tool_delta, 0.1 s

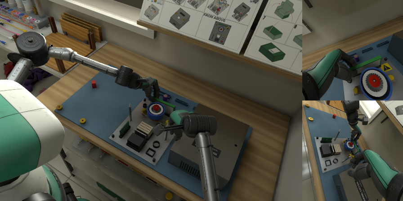R 106 643 420, 0 100 0, -17 0 99, 11, tips 15 34 125, 24 60 126, 6 60 125, -10 40 66, -21 39 59. L 44 738 670, 31 94 -16, -49 1 -87, 7, tips 14 -33 124, 23 -55 126, 6 -56 125, -10 -43 56, -22 -42 51. Base. Camera 811, 3 75 66, 100 -4 0

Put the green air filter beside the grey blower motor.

R500500500500500500501t500499499i500501500m500500500r500500499l500500500 L497500499500500500493t501483494i498511495m500508496r500500500l500500500 B500500500
